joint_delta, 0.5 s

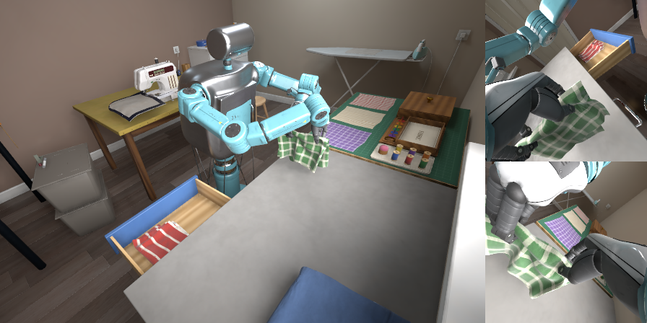R joints 88 15 -59 70 95 -81 -43, 568 -5 961, -1 5 -100, -4 100 5, 0, tips 16 43 122, 20 58 125, 4 57 124. L joints 79 22 -56 107 84 -80 -11, 446 -12 963, 0 -5 -100, -4 100 -5, 0, tips 17 -43 123, 21 -58 126, 3 -56 124. Torso joints 224. Base. Camera 856 -817 1461, -53 62 -58, 79 61 -7

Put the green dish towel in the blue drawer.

Rt504532482i500475487m500488494 Lt504465479i498527486m502512494 B399444499
